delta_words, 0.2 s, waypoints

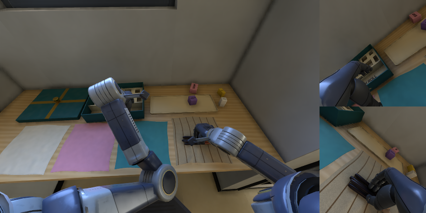R 187 548 277, 0 100 0, -8 0 100, 15, tips 15 32 125, 21 62 126, 4 62 125, -12 62 121, -28 65 109. L -139 428 363, 0 100 0, 5 0 -100, 96, tips 15 12 123, 21 -106 124, 4 -106 125, -13 -107 122, -28 -104 102. Base. Camera 1416, 0 74 67, 100 0 0

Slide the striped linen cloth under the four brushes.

R open 2t500498500i500502500m500503500r500502500l500502500 L right 0
